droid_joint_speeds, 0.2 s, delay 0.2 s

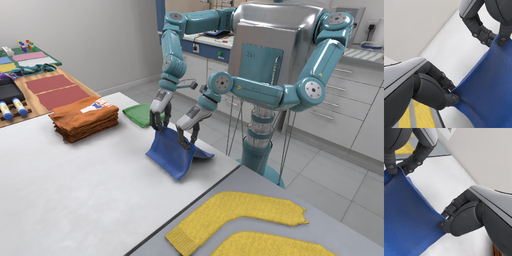R joints 96 17 -112 74 61 -46 64, 625 -69 927, 0 1 -100, 98 19 0, 5, tips 16 36 125, 21 56 126, 3 55 126. L joints 61 12 -50 74 27 -73 33, 626 72 928, 0 0 -100, -98 19 0, 4, tips 16 -33 125, 22 -52 126, 4 -52 126. Torso joints 332. Base. Camera 1019 505 1364, -58 -61 -54, -73 69 0

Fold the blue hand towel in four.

[0.17, 0.07, 0.10, 0.16, 0.13, -0.18, -0.06, 1.00, 0.000, 0.000, 0.000, 0.000, 0.000, 0.000, 0.000, 0.000, 0.000, 0.13, 0.00, 0.07, 0.14, 0.07, -0.25, 0.00, 1.00, 0.000, 0.000, 0.000, 0.000, 0.000, 0.000, 0.000, 0.000, 0.000, 0.000, 0.000, 0.000, 0.00]
